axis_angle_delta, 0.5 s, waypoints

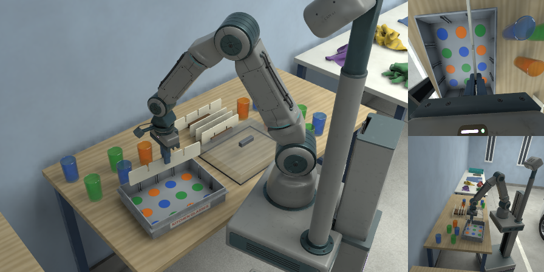R 474 72 152, 1 0 -100, 92 -40 1, 3. Base. Camera -216 977 1076, 41 -69 -59, -86 -51 -1

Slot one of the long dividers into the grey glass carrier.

position: -0.2 1.2 -3.0; rotation: 0.89 0.45 0.03 0.2; gripper: 0.0
